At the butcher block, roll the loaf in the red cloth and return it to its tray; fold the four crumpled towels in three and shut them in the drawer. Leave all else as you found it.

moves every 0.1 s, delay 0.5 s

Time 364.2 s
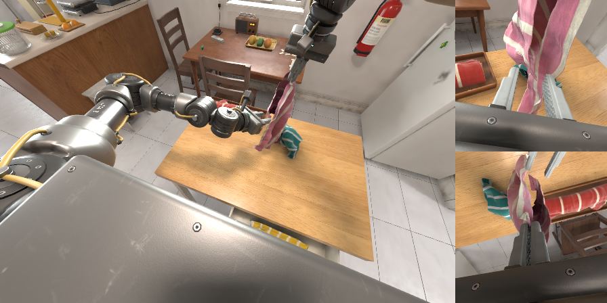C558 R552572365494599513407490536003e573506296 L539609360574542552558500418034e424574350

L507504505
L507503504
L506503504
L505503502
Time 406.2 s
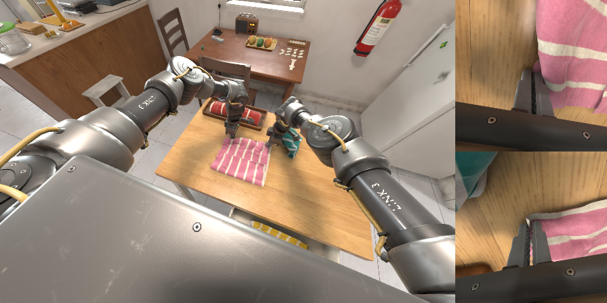C557 R555669366483598503471498404006e565574304 L508669379499600496463496407002e468565351

hold
hold
hold
hold
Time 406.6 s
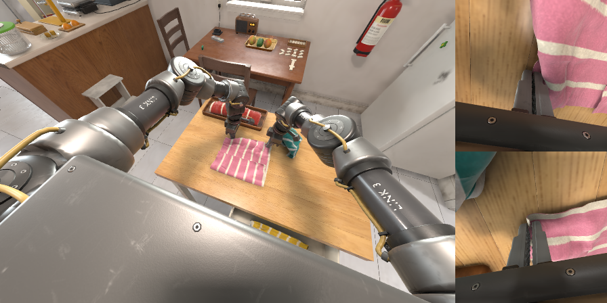C558 R555669366482598502471497404006e565575303 L508669379498600495463495407002e468565351

hold
L500502499
R499504499500500500500
R499503500 L500501500501500500500
R499502500501500500500 L500500501
L500499502
R499501500 L500498503
R499499500501500500500 L500496503500500498500
R499498500501500500495 L499495503500499497500
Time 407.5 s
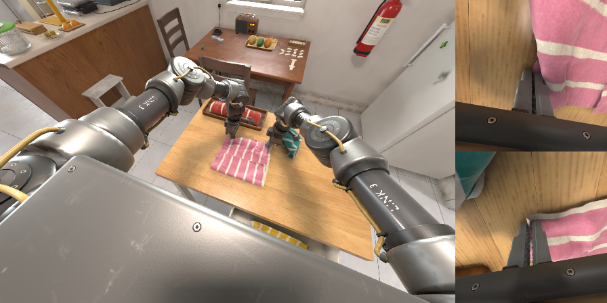C558 R555669366483598502471497404006e565575304 L508669379498600495463495407002e468565351

R500496499501500499500 L497494504500499496500
R500494499501501499500 L496493505500499496500
R500492499501501499500 L496492506500499495500
R500490498501501499500 L496491506500498496500
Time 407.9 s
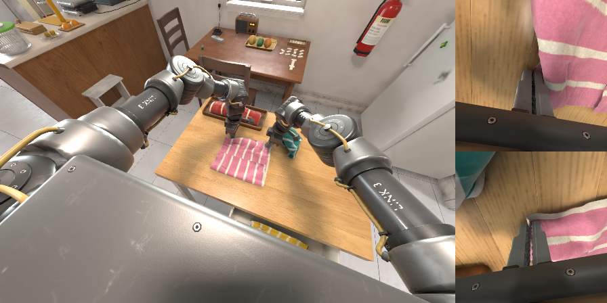C558 R555668366483598503471498404005e566574303 L508669379498600496463496407002e467564351

R500490497 L495490506500498496500
R500489497501501499500 L494488505500499496500
R499487496501501498500 L494486502500499495500
R498484493502502498500 L494483498501499494500
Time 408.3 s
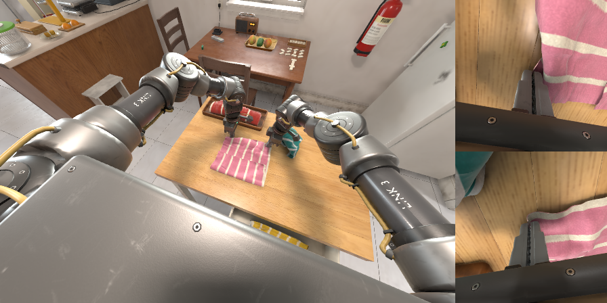C558 R554667365484599504470499404002e569571304 L507666380503600496464498407002e463563352

R497480490502502497500 L492479495501500494500
R496478486502502498500 L492475492501500493500
R494477484503502497500e523475497 L492476490501500494500
R494479483503502497500 L492478488501500494500
